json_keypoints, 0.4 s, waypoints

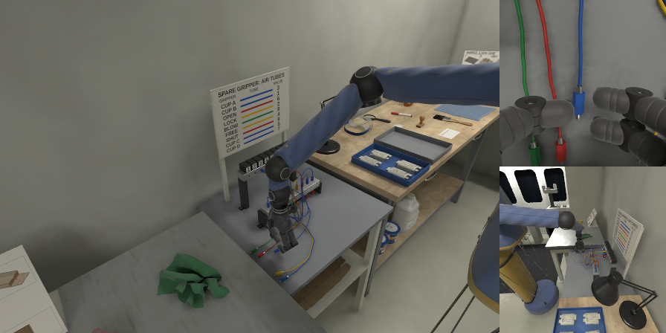R 719 82 40, 1 0 -100, -98 19 -1, 15, tips 0 -19 159, 15 18 160, -15 18 160. Base. Camera 176 684 941, 63 -55 -54, -69 -72 -7
{"arm": {"points": [718.3, 82.1, 160.1, 735.9, 79.2, 40.2, 702.0, 85.7, 40.0], "thumb": [0.0, -19.0, 158.6], "index": [15.2, 18.0, 159.9], "middle": [-15.2, 18.1, 160.2]}, "base": [0.0, 0.0, 0.000]}

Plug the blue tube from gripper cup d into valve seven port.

{"arm": {"points": [720.5, 79.8, 125.6, 738.0, 77.1, 5.6, 704.1, 83.3, 5.5], "thumb": [0.0, -19.8, 158.8], "index": [15.2, 18.7, 159.9], "middle": [-15.2, 18.4, 160.3]}}
